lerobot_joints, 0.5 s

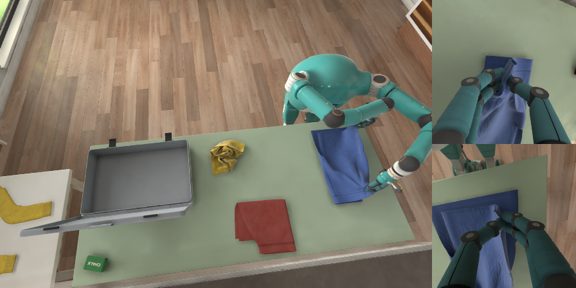R joints 139 13 -74 98 108 -86 24, 275 171 114, -5 0 -100, 0 100 0, 0, tips 0 -6 146, 12 4 147, -12 5 148. L joints 126 60 -84 78 -79 69 -33, 674 127 131, 29 -24 -93, 15 -94 29, 0, tips 0 8 146, 12 -6 147, -12 -4 147. Torso joints 341. Base. Camera 953 -679 1269, -42 -1 -91, -3 100 0
{"right_j1.pos": 138.6, "right_j2.pos": 13.2, "right_j3.pos": -74.2, "right_j4.pos": 97.5, "right_j5.pos": 108.0, "right_j6.pos": -86.1, "right_j7.pos": 24.2, "right_grip.pos": 0, "right_thumb_x.pos": 0.0, "right_thumb_y.pos": -6.2, "right_thumb_z.pos": 146.1, "right_index_x.pos": 11.5, "right_index_y.pos": 3.6, "right_index_z.pos": 147.1, "right_middle_x.pos": -11.5, "right_middle_y.pos": 5.0, "right_middle_z.pos": 147.6, "left_j1.pos": 125.9, "left_j2.pos": 59.8, "left_j3.pos": -84.0, "left_j4.pos": 78.1, "left_j5.pos": -79.0, "left_j6.pos": 68.9, "left_j7.pos": -32.6, "left_grip.pos": 0, "left_thumb_x.pos": 0.0, "left_thumb_y.pos": 7.5, "left_thumb_z.pos": 145.7, "left_index_x.pos": 11.5, "left_index_y.pos": -5.8, "left_index_z.pos": 146.9, "left_middle_x.pos": -11.5, "left_middle_y.pos": -3.6, "left_middle_z.pos": 146.9, "t1.pos": 341.0, "forward.pos": 0.0, "left.pos": 0.0, "turn_left.pos": 0.0}

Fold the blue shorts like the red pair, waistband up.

{"right_j1.pos": 139.4, "right_j2.pos": 20.5, "right_j3.pos": -69.6, "right_j4.pos": 104.4, "right_j5.pos": 111.5, "right_j6.pos": -89.6, "right_j7.pos": 22.9, "right_grip.pos": 0, "right_thumb_x.pos": 0.0, "right_thumb_y.pos": 23.4, "right_thumb_z.pos": 126.8, "right_index_x.pos": 11.5, "right_index_y.pos": -20.1, "right_index_z.pos": 133.6, "right_middle_x.pos": -11.5, "right_middle_y.pos": -19.6, "right_middle_z.pos": 133.9, "left_j1.pos": 128.9, "left_j2.pos": 56.0, "left_j3.pos": -83.7, "left_j4.pos": 76.0, "left_j5.pos": -80.9, "left_j6.pos": 69.6, "left_j7.pos": -29.1, "left_grip.pos": 0, "left_thumb_x.pos": 0.0, "left_thumb_y.pos": -21.8, "left_thumb_z.pos": 127.1, "left_index_x.pos": 11.5, "left_index_y.pos": 17.1, "left_index_z.pos": 134.0, "left_middle_x.pos": -11.5, "left_middle_y.pos": 19.4, "left_middle_z.pos": 133.3, "t1.pos": 341.1, "forward.pos": 0.0, "left.pos": -0.2, "turn_left.pos": 0.0}
